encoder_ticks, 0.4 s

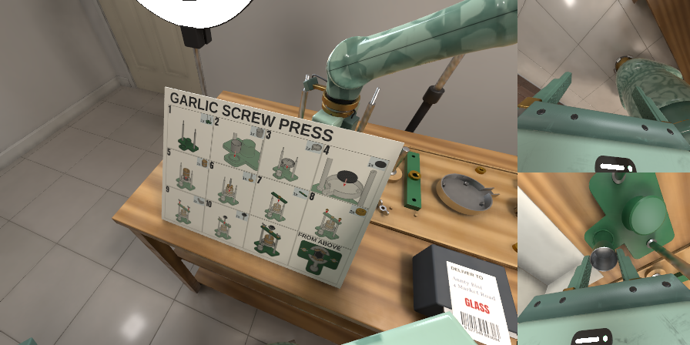R joints -51 142 40 100 129 -68 31, 511 -263 902, 0 -1 -100, 54 -84 0, 45. L joints -35 32 7 125 56 -95 41, 192 363 656, 0 0 -100, 0 -100 0, 110. Torso joints 273. Base. Camera 167 -17 1302, 61 -15 -78, -23 -97 0
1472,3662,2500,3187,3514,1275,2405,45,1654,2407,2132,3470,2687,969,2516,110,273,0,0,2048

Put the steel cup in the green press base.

1423,3664,2529,3165,3479,1286,2400,35,1655,2407,2132,3469,2688,969,2516,110,273,0,0,2048
